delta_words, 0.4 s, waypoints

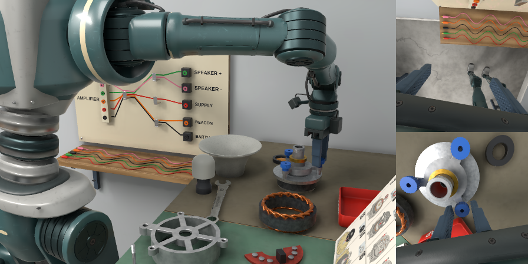R 303 398 984, 1 100 0, 58 -1 81, 33. L -448 230 1414, 0 100 0, 86 0 -51, 110. Base. Camera 481, 0 31 95, 100 2 0

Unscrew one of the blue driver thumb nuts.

R right 0 cw 58 L right 0 B500500500
